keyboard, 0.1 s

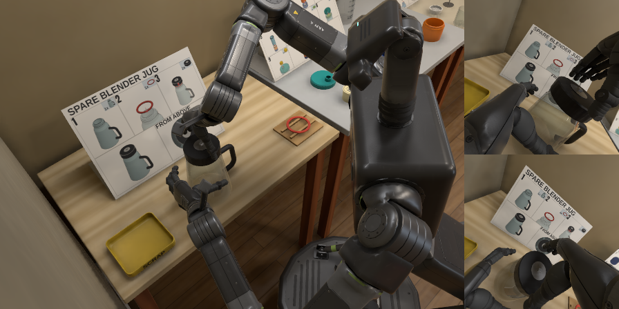R -140 732 697, 0 100 0, -62 0 78, 96, tips 15 -16 121, 21 110 122, 4 110 124, -13 111 120, -28 107 101. L -150 829 666, 32 38 87, 94 0 -35, 96, tips 15 26 115, 21 -119 116, 4 -120 117, -13 -120 113, -28 -117 92. Base. Camera 940, -6 75 66, 100 8 0

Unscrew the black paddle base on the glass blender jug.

R> f5 L> d2 f2 w6 little 0 1 1
